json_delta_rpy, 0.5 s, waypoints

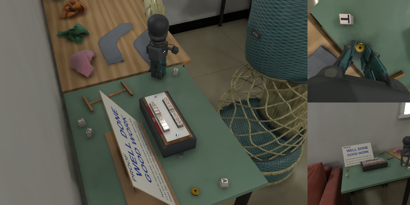R 617 -77 19, 0 0 -100, 76 66 1, 24. Camera 973 863 822, -24 -67 -70, -94 35 -2

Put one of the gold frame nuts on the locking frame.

{"arm": {"position": {"x": 11.0, "y": 22.0, "z": 32.1}, "rotation": {"roll": 0.1, "pitch": 0.0, "yaw": 4.4}, "grip": 0.00}}
